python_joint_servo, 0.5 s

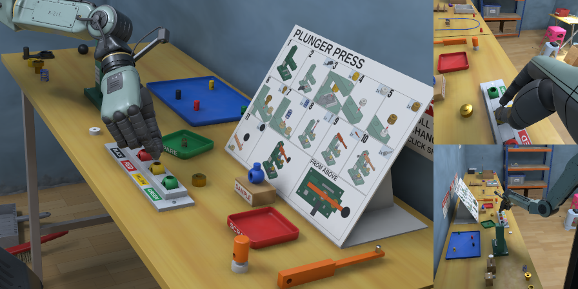R joints 81 23 69 -30 -57 88, 126 -700 68, 25 -41 -88, -87 -50 -1, 0, tips 21 42 148, 22 67 150, 8 53 81, -13 50 73. Torso joints 732. Camera -740 -1565 623, 71 58 -40, 65 -75 6
arm.servo_j([1.407, 0.398, 1.210, -0.530, -0.994, 1.534])
arm.gripper.move(0.000)
arm.move_thumb(0.021, 0.042, 0.148)
arm.move_index(0.022, 0.067, 0.150)
arm.move_middle(0.008, 0.053, 0.081)
arm.move_ring(-0.013, 0.050, 0.073)
torso.move(0.732)

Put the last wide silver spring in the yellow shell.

arm.servo_j([1.407, 0.398, 1.149, -0.560, -0.910, 1.598])
arm.move_thumb(0.022, 0.046, 0.147)
arm.move_index(0.023, 0.062, 0.149)
